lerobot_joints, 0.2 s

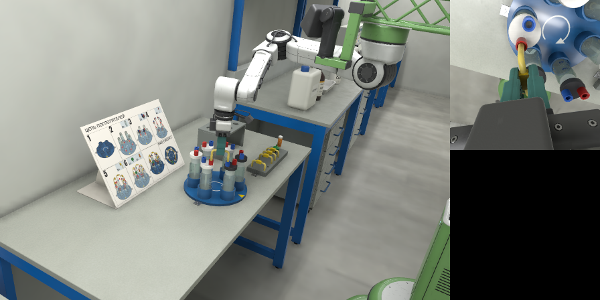R joints 11 94 -110 116 85 -70 72, 714 293 1005, 0 0 -100, 56 -83 0, 12. Torso joints 527. Base. Camera 80 1342 1583, 46 -78 -42, -83 -54 10
{"j1.pos": 10.5, "j2.pos": 94.2, "j3.pos": -109.7, "j4.pos": 116.4, "j5.pos": 85.0, "j6.pos": -70.4, "j7.pos": 71.6, "grip.pos": 13, "t1.pos": 526.8, "forward.pos": 0.0, "left.pos": 0.0, "turn_left.pos": 0.0}

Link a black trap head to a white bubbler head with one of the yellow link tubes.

{"j1.pos": 10.4, "j2.pos": 93.5, "j3.pos": -110.3, "j4.pos": 116.1, "j5.pos": 84.2, "j6.pos": -70.1, "j7.pos": 71.7, "grip.pos": 9, "t1.pos": 526.8, "forward.pos": 0.0, "left.pos": -0.1, "turn_left.pos": 0.0}
